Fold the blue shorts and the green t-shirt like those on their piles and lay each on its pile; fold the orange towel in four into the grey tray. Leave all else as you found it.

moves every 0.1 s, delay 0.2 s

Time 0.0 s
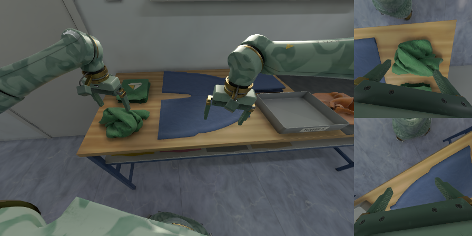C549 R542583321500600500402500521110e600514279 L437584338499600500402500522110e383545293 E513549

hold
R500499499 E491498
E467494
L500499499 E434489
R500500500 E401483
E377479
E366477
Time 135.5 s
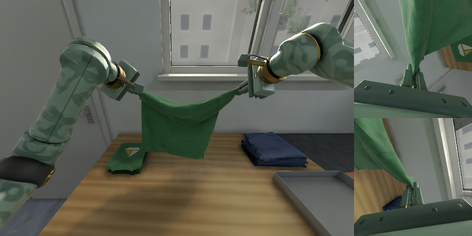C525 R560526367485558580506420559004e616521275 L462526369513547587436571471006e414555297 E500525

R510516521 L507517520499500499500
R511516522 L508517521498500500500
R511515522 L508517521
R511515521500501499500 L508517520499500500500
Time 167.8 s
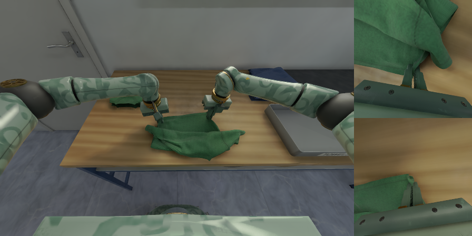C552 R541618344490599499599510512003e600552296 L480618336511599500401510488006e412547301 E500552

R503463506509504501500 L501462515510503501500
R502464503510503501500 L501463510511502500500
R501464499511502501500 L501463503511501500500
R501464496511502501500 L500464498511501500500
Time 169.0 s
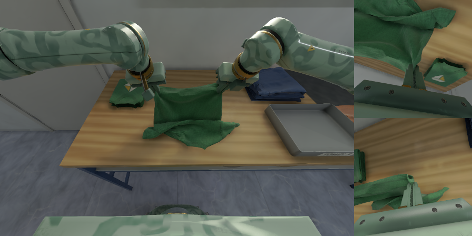C552 R542573344487589544599512505003e614533288 L480573343512589544401513500003e404524297 E500552

R501463488508501501500 L500463489508501499500
R500463487507500501500 L499463486508500499500
R500463487507500501500 L500463486508500499500
R500463487508500502500 L501464486508500498500
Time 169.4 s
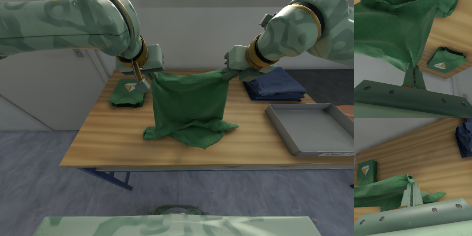C552 R543557341485581557599514506003e617527284 L481557341513581557401514503003e402515294 E500552

R500463486508500502500 L501463486508500498500e497484491
R500463486507500502500 L500462486507500499500
R500463487507500501500 L500463487507500499500
R501463487508500501500 L500463487508500499500
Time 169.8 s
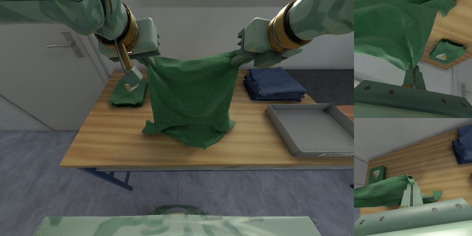C552 R543541336483574566598516507003e619521281 L481541335515573566401516505003e401507290 E500552

R500463486508500502500 L501463486508500498500
R500462486508500502500 L501462486508500498500
R500465487507500501500 L500465487507500499500
R500479492504500501500 L500478492504500499500
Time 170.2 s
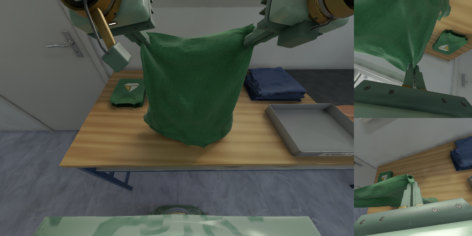C552 R543525330482565573598517509003e620515278 L481525329516565574402517507003e400498285 E500552

R500492498 L500492497
L500499500501500500500
hold
L500500499
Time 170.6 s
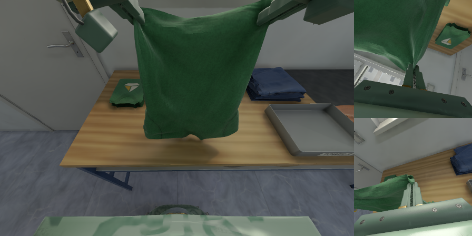C552 R543515327481560578598518510003e620511276 L481515326517560578402518508003e400493281 E500552

hold
hold
hold
L501500500
